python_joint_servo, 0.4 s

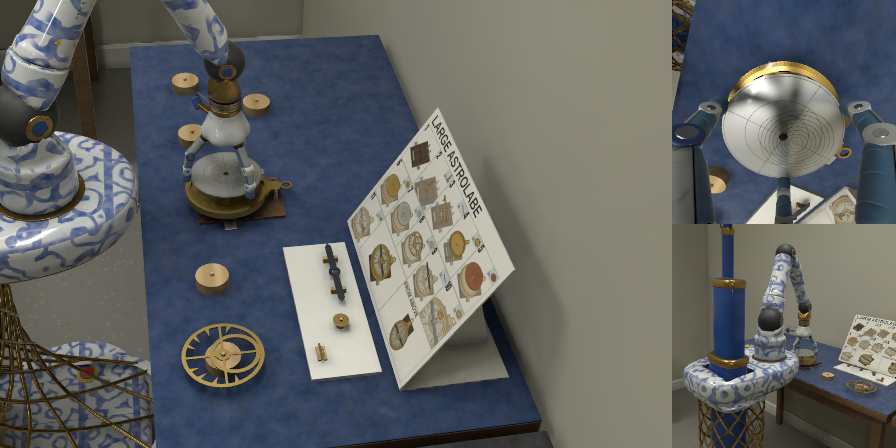R joints -31 26 -17 128 15 28 1, 400 97 77, 0 -1 -100, 100 2 0, 133, tips 0 -75 147, 64 36 147, -64 37 147. Torso joints 532. Base. Camera 265 -1357 1266, 18 72 -67, 98 -19 6
arm.servo_j([-0.537, 0.454, -0.292, 2.236, 0.264, 0.488, 0.017])
arm.gripper.move(0.133)
arm.move_thumb(0.000, -0.075, 0.147)
arm.move_index(0.064, 0.036, 0.147)
arm.move_middle(-0.064, 0.037, 0.147)
torso.move(0.532)
base.move(0.000, 0.000, 0.000)

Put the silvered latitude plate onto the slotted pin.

arm.servo_j([-0.531, 0.465, -0.285, 2.239, 0.270, 0.474, 0.012])
arm.gripper.move(0.118)
arm.move_thumb(0.000, -0.064, 0.149)
arm.move_index(0.047, 0.028, 0.150)
arm.move_middle(-0.049, 0.028, 0.150)
